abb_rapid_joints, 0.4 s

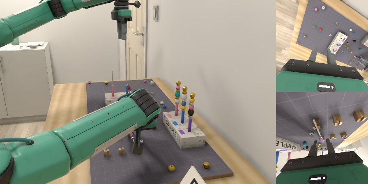R joints 71 51 -76 93 -65 62 -59, 620 -172 52, -1 71 -71, -100 -1 0, 30. L joints 114 42 -97 79 -74 102 -125, 658 295 286, 0 -1 -100, 29 -96 1, 32. Torso joints 550. Base. Camera 497 -869 450, 19 92 -35, 98 -20 0
T_ROB_R: MoveAbsJ [71.3,50.8,-76.4,93.3,-64.6,62.1,-59.3], vmax, fine, tool0;
T_ROB_R: g_MoveTo 29.6;
T_ROB_L: MoveAbsJ [114.0,41.7,-97.2,78.7,-73.7,101.7,-125.3], vmax, fine, tool0;
T_ROB_L: g_MoveTo 31.7;
Set_torso [549.9];
Set_base [0.0,0.0,0.0];

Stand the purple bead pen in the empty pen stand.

T_ROB_R: MoveAbsJ [69.8,50.5,-76.7,92.7,-65.1,61.0,-60.6], vmax, fine, tool0;
